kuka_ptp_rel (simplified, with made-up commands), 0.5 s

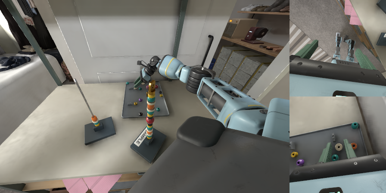R joints 104 49 -78 42 -57 65 -71, 689 -439 43, 42 53 -73, 79 -61 1, 35. L joints 154 48 -85 128 129 -99 84, 318 181 287, 0 0 -100, 0 -100 0, 110. Torso joints 391. Base. Head -43 40. Camera 182 -58 463, 56 -52 -65, -68 -73 0

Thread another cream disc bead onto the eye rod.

R: PTP_REL {A1 -1.95, A2 -0.85, A3 0.53, A4 -1.44, A5 0.54, A6 -0.94, A7 -1.85}
